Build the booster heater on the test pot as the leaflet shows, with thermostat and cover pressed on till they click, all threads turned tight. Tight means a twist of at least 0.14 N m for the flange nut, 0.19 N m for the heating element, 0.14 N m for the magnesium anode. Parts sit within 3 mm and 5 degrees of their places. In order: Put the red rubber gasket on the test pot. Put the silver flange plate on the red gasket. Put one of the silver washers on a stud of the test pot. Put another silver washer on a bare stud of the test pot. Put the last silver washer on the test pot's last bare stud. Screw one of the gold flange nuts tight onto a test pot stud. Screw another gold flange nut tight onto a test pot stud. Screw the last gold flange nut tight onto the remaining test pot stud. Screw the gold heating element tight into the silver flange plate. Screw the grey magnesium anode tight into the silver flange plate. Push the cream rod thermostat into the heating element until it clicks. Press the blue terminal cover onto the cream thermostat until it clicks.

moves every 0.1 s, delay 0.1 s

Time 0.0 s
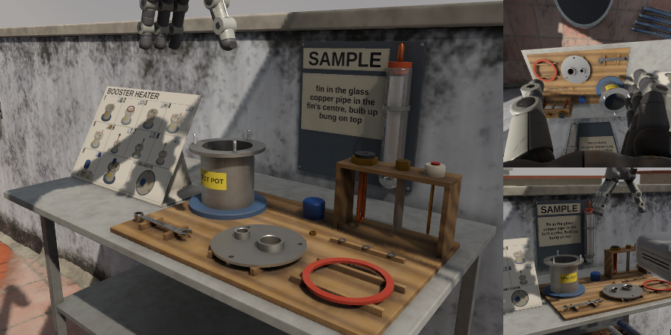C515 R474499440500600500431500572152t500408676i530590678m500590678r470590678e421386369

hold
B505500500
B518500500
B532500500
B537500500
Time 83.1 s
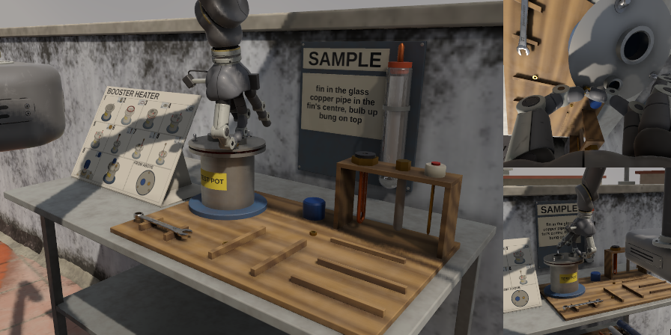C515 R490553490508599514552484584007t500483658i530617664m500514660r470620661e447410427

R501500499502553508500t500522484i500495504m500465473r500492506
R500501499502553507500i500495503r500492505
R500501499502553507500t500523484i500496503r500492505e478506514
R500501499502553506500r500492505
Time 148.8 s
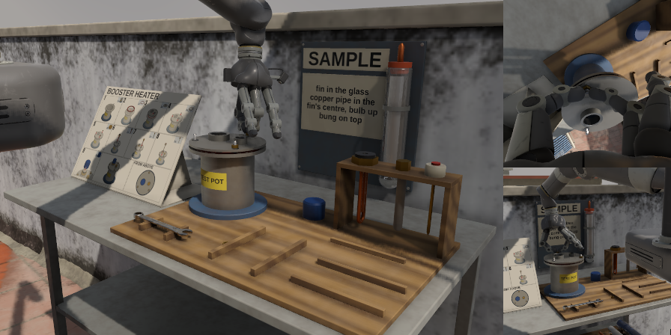C515 R497553523499599483534484407005t500484658i530606670m500513661r470612667e444457457

R501501499502476503500t500498500m500502500r500501499
R501501499504456506500t500496500m500504500r500501500
R501500499505448507500e504483494
R501500500505446507500
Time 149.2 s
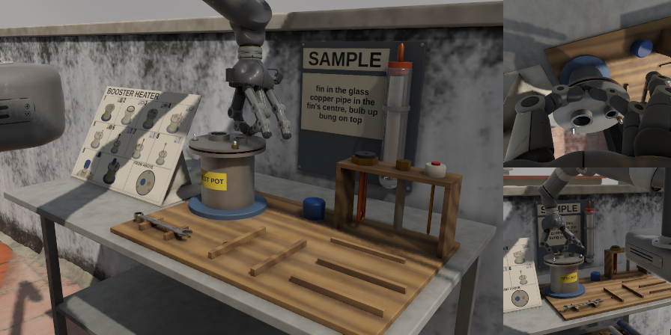C515 R498554523500599486573491432010t500481658i530607669m500515661r470613666e445451455

R500500500504446506500t500498500
R500499500504447506500t500499500
R500499500504448505500t500501500i500508495m500501499r500505496
R500499500504449505500i500513492r500508493
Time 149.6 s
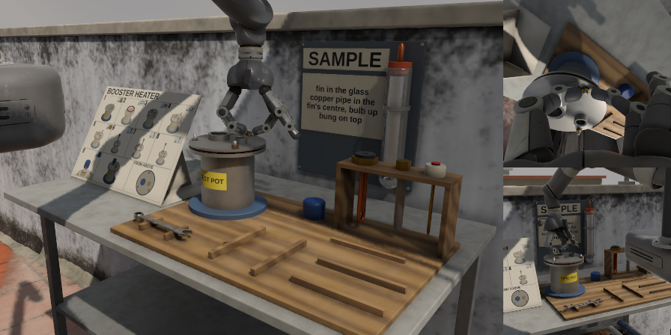C515 R498554523499600492600502508014t500479658i530608669m500516661r470613667e450446452

R499499501504449504500i500513491m500500499r500508493
R500500501504449504500t500501500i500509493r500507494
R500500500504449504500r500505496
R500500499504449504500i500503497
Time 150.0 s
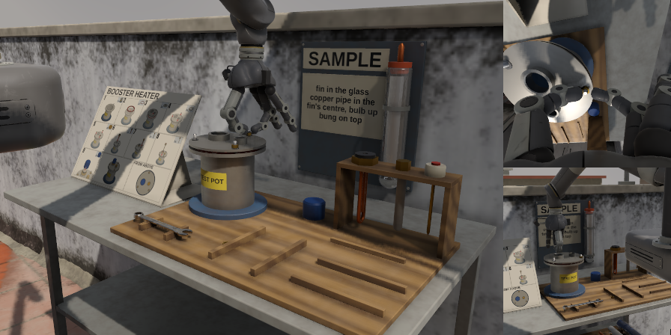C515 R497554524497600497563505577013t500481658i530622659m500517660r470622659e456443447

R500499500504450503500r500501499
R500500500504451503500
R500500500505452503500
R500500499505451504500
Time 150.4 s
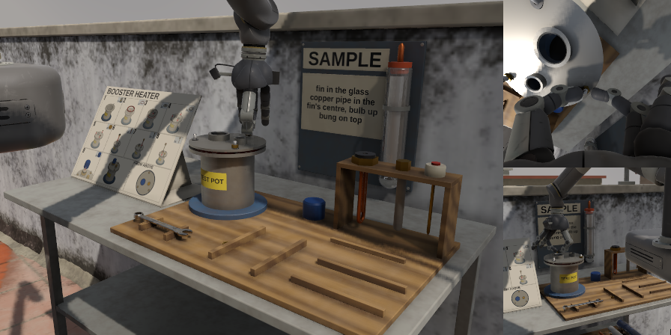C515 R497554524493600499491500600012t500481658i530624657m500517660r470624657e463442444

R500499499505452504500
R500500499505453503500
R500500500506453503500
R500500499506454504500
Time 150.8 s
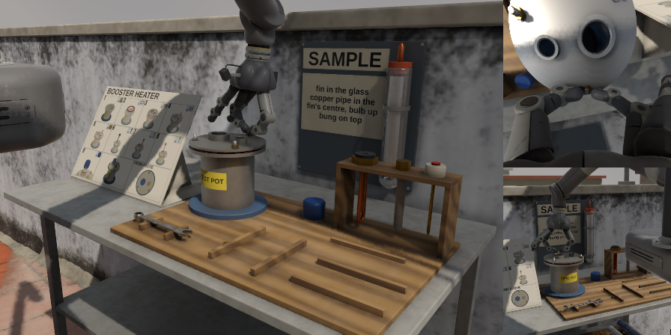C515 R497553524488599500426491567012t500481658i530624657m500517660r470624657e470444440

R500501499506455504500
R500500500505468503500
R500500500502487501500
hold
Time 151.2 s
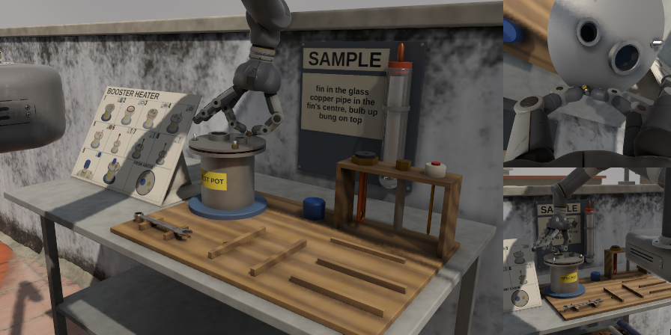C515 R497553524483599500403483517012t500481658i530624657m500517660r470624657e474447439

hold
R501500499500501500500t500501500m500498500
R501500499500502500500t500505500m500495500
R500499499500503500500m500495500
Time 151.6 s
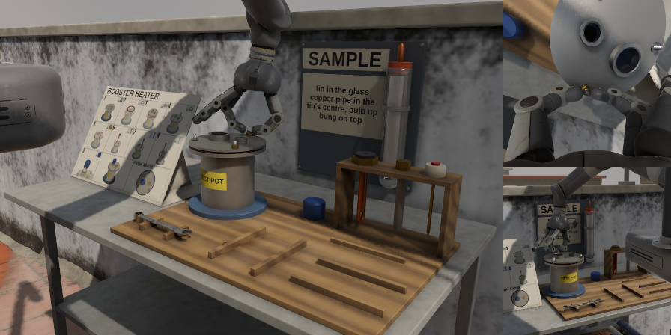C515 R497554523483599500403483517011t500481658i530624657m500516660r470624657e474447439

R499500500499506500500t500504500m500495500
R499500500497521498500t500500499m500499499
R499500500494538497500t500505496i500497503m500489493r500497502
R499500501493546496500t500514491i500493506m500477484r500493506
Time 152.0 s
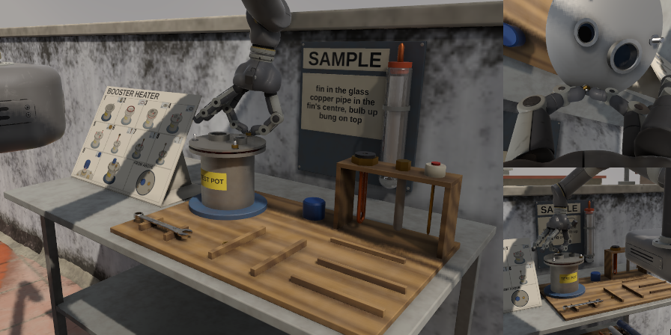C515 R497553523485599501410486541006t500484658i530624657m500513661r470624657e471445440

R500500501494548496500t500521485i500493506m500467474r500492506
R501500501495548496500i500492506r500492506
R501500501495548497500t500523484i500492506m500466474r500492506
R501500500495549497500i500492506r500492505
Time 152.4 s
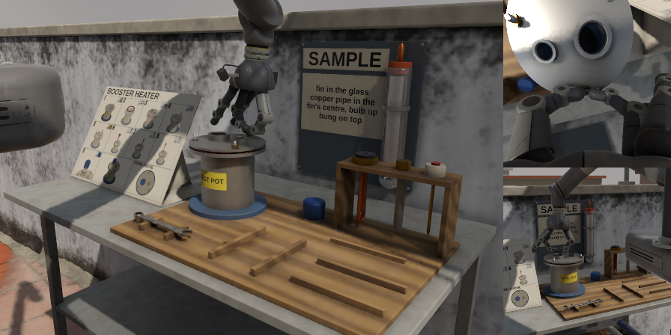C515 R497554524491600500461496592005t500484658i530616664m500512660r470615664e465442443

R502500500495550497500i500492505r500492505
R502501500496550497500i500492505r500492505
R502501500496551496500i500492505r500492505
R501501499496551496500i500492505m500467475r500492504
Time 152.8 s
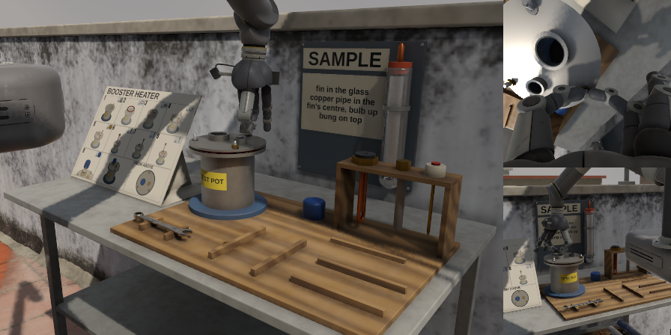C515 R497553524495600499536503593005t500484659i530606671m500512660r470605671e458442447

R501501499496551496500r500491504
R501501499496551496500
R501501499496552496500
R501501499496553496500
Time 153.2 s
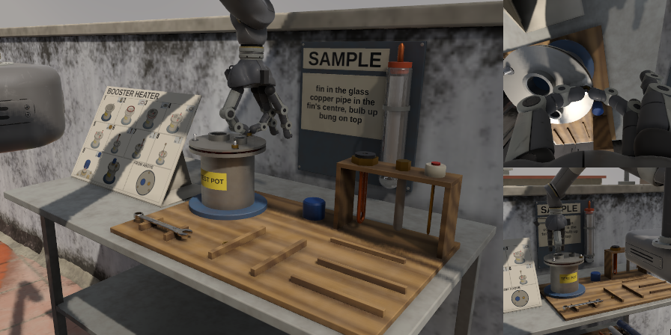C515 R497553524498600495592504539005t500484659i530599675m500512660r470596675e451444451

R501501498496553495500
R501501498495553494500
R501501499495553494500
R500501499495553494500
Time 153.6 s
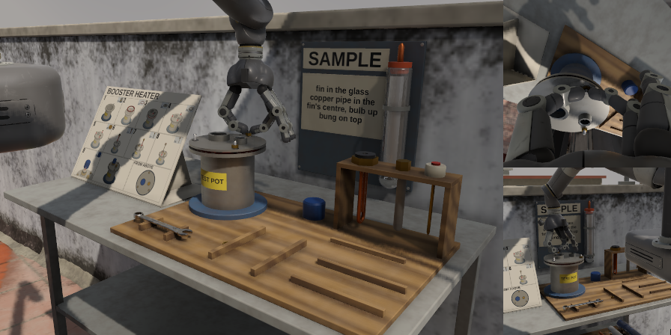C515 R497553523499599489591496459005t500484659i530599675m500512661r470595675e446450455

R500501499495553493500
R500501499495549493500
R500501499496530496500m500466472r500499501
R500501498498510499500
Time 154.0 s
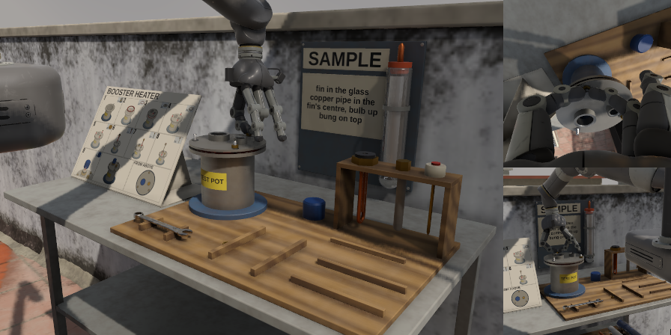C515 R497553523499599484538485409005t500484659i530599675m500513662r470595675e444457457

hold
hold
R500499499500500500500
hold
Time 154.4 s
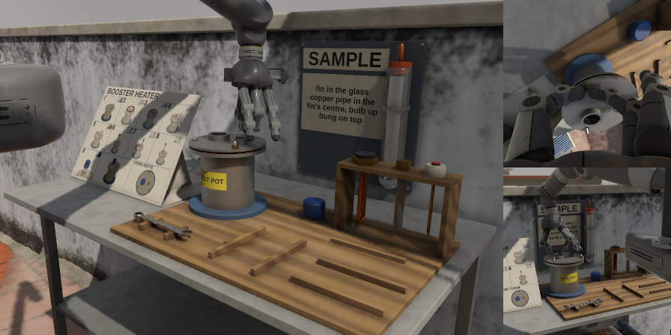C515 R497553523498599483534485407004t500484659i530599675m500513662r470594676e444457457

hold
hold
R500500499500500500500
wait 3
Rt500521485m500467473
R500500499500498500500t500511493m500482489
R500501498500493501500t500499500m500499500
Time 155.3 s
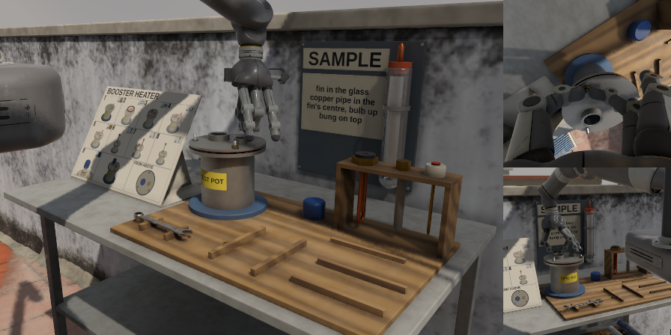C515 R497553523498599483534485407005t500484659i530599675m500512662r470594676e444457457

R501501498502474503500t500498500m500502500
R501502498504455506500t500497500m500503500
R500501499505447507500t500496500m500505500
R501500500505446506500m500504500
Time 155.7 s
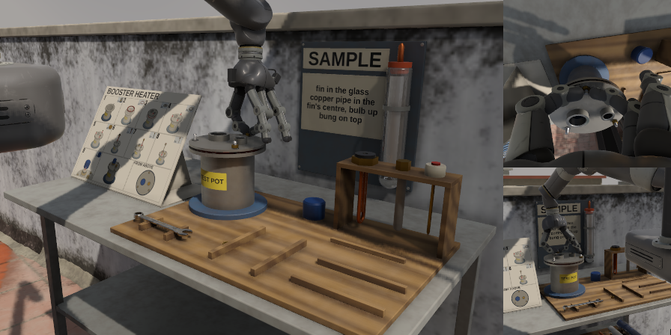C515 R498554523499599488580493440011t500481659i530599675m500515662r470594676e445451455

R500500500504446506500t500497500m500503500
R500500500504447505500t500499500i500502499m500502500r500502499
R500499501504448505500t500501500i500508495r500510495
R500499500504448505500i500514491m500500499r500519489
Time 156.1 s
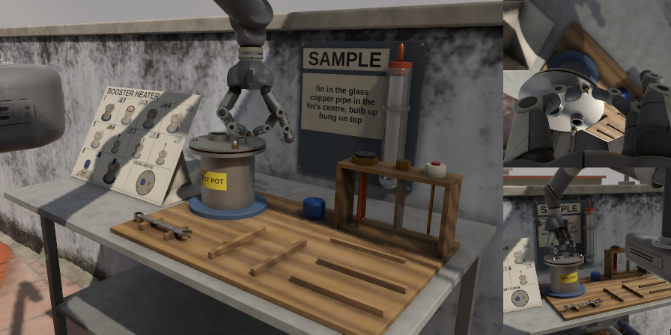C515 R498554523499600493598502518016t500479658i530602674m500518662r470597675e451445451

R500499500504449504500i500518487m500499499r500520488
R500500500504449504500t500501500i500515489m500499499r500518488
R499500500504449504500t500501499i500511491m500499499r500511492
R500500501504449503500i500507495r500507494
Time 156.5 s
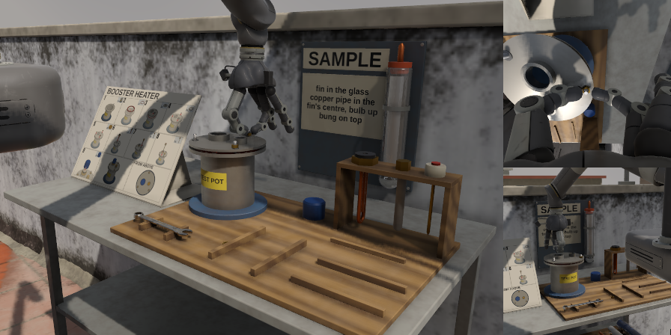C515 R497554524496600498555504583013t500480658i530620660m500517661r470621661e457442447

R500499500504450503500i500504497
R499500500504451503500
R500500500504452503500
R500500499504452503500r500501499
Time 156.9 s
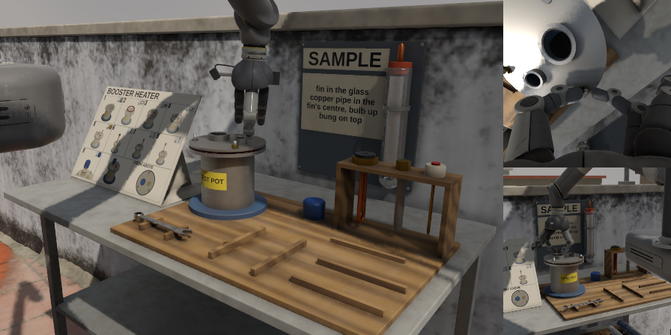C515 R497554524493600500482499598013t500481658i530625657m500517660r470624658e464442443

R500500499505452504500
R500500499506452504500
R500500499506453503500
R500500499506454503500
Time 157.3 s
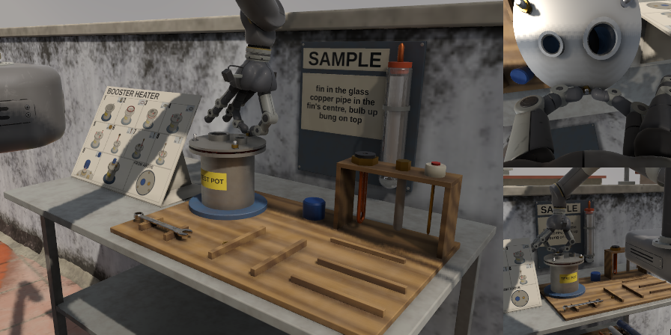C515 R497554523487599501420489560012t500481658i530624657m500517660r470625657e471444440

R500500500506455504500
R501500500504468503500
R500500500502487501500
hold
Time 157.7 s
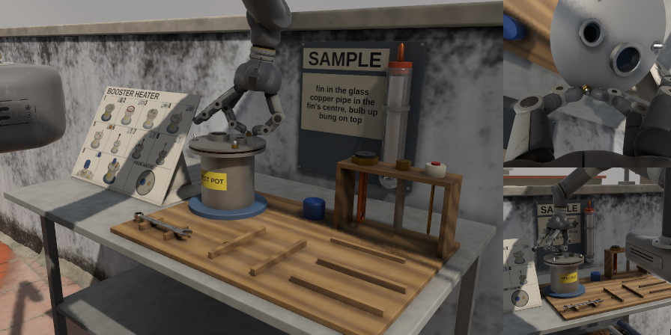C515 R497554523483599500403484516012t500481658i530624657m500517660r470625657e475447438

hold
Rt500501500m500498500
R500500500499502501500t500504500m500495500
R500499500499503500500m500495500
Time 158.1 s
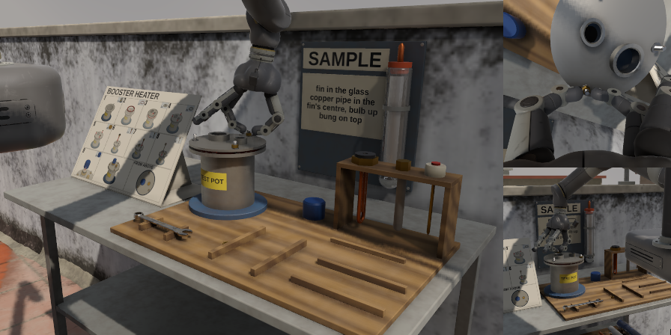C515 R497554523483599500403483518010t500482658i530624657m500515660r470625657e475448439

R500500500499506499500t500504500m500495500
R499500500497521498500t500499500m500499499e491493504
R499500500495538497500t500505496i500498501m500490494r500497503
R499500501494546496500t500513491i500496504m500478485r500493506
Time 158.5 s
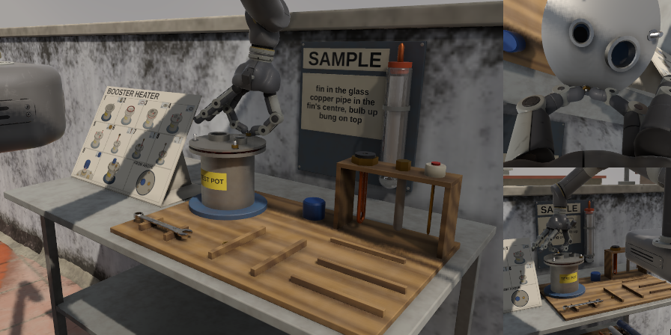C515 R497554523486599500414487549007t500482658i530623658m500513660r470624657e471445440

R500500501494548496500t500521485i500493506m500468475r500493506
R501500500494548497500t500522484i500492506m500467474r500492506
R501500500494548497500t500524484i500492506m500466474r500492506
R501500500495549497500i500492506r500492506
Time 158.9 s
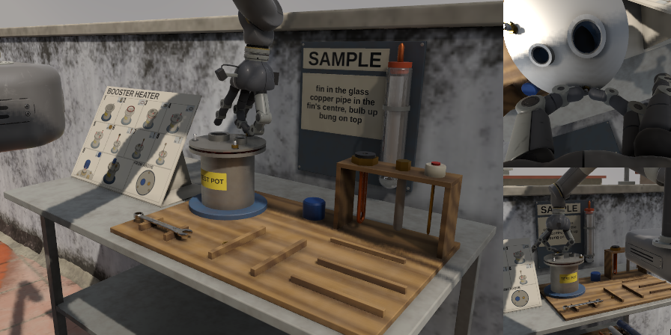C515 R497554524491600499469498595006t500483659i530615665m500513660r470615665e465443443

R501500500496550496500t500524483i500492505r500492505
R501501500495551496500i500492505r500492505
R501501500495551497500i500492505r500492505
R501501499496551497500i500492505r500492505
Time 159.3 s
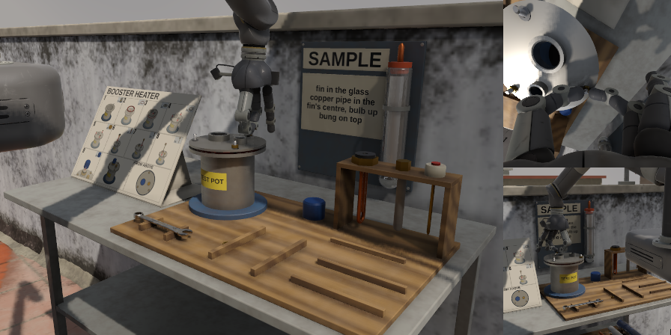C515 R497554524495600497546504589006t500483659i530605671m500512660r470605671e458443447

R500501499496551496500
R500501499496551496500
R500501499496552496500e482508510
R500501499496552495500
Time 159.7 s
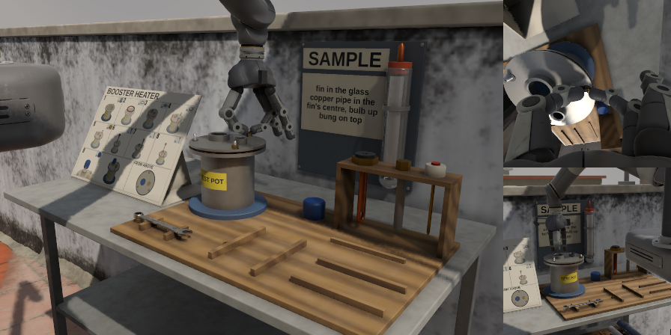C515 R498554523498600494596504529006t500483659i530600675m500513660r470599675e451445451

R500501499495553495500
R500501499495553494500
R500501499495553494500
R500501499495553493500
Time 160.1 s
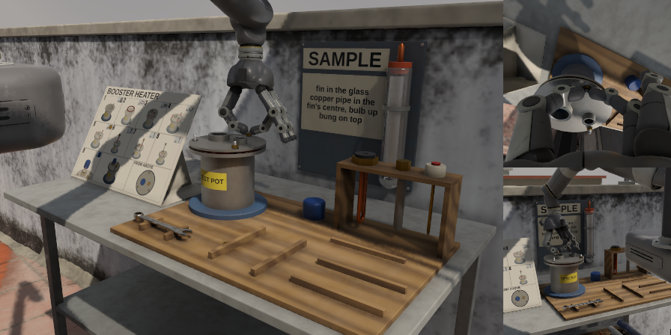C515 R497554523499599488586495450006t500484659i530599675m500513661r470599675e445451455

R500501499495553492500
R500501499495550493500
R500501499497530496500
R500501499498510498500
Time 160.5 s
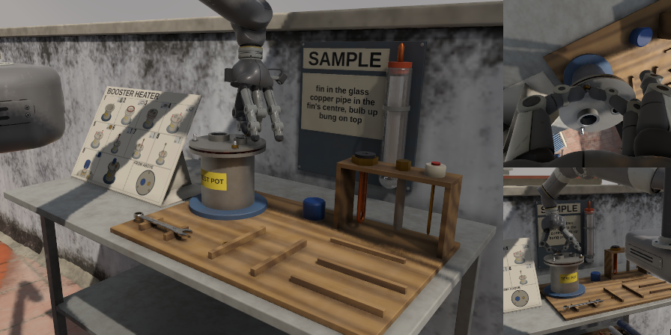C515 R497554523498599483536485408006t500484659i530599675m500513662r470599675e443457458

hold
hold
R501501498500498501500t500517488m500472479
R501501498501494501500t500506496m500489494
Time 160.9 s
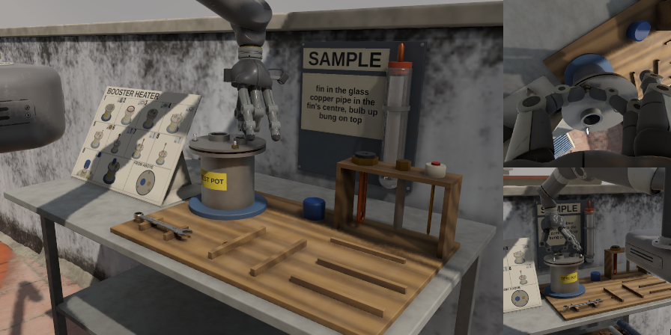C515 R497554523498598483535484408006t500484658i530599675m500513662r470599675e443458458

R501501498502477503500t500499500m500501500
R501501498504459506500t500498500m500502500
R501501499505451507500t500496500m500505500
R501500500504449506500t500496500m500505500
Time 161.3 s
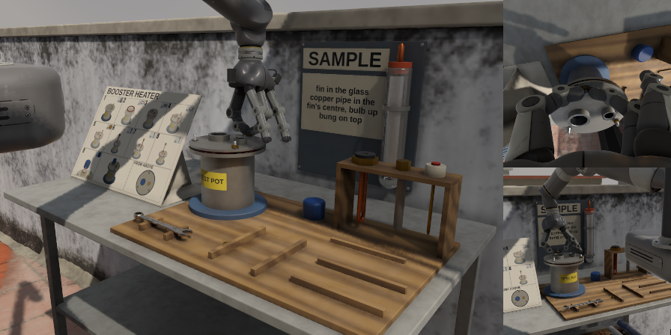C515 R497554523499599487578493437010t500482658i530599675m500515662r470599675e445452456

R501500500504449505500t500496500
R500500501504450505500
R500499500504450505500t500501500i500510494r500510494
R500499500504450505500i500515491m500499499r500515491
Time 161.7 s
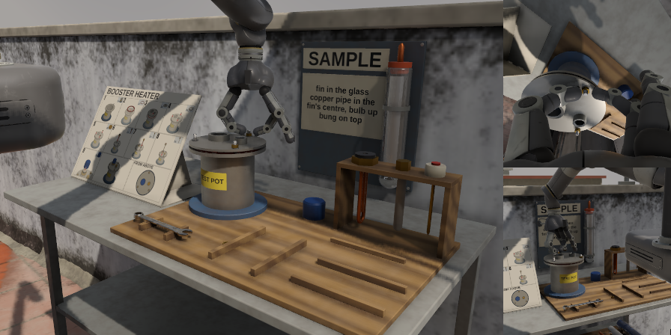C515 R498554523499600493599502510016t500479658i530601674m500518662r470601674e449446452

R500499500504450505500t500502500i500515490r500515490
R500499501504450504500i500511492m500499499r500512491
R500500500504450504500t500501500m500499499r500509493
R499500500504450504500i500507494r500509493
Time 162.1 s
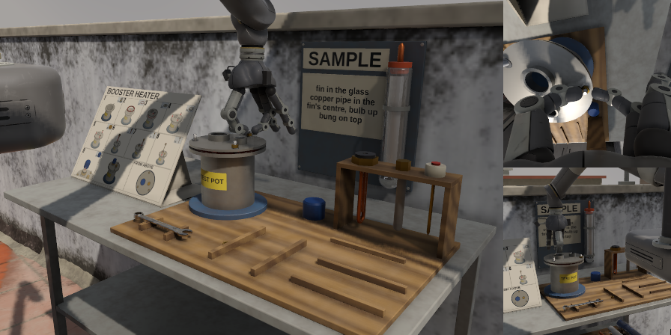C515 R497554524497600497563505577013t500480658i530615665m500517661r470619662e456443448

R500500500504450503500i500505496
R500500500504450503500i500505496
R499500500504450504500i500505496r500502498
R499500500504454503500i500505495
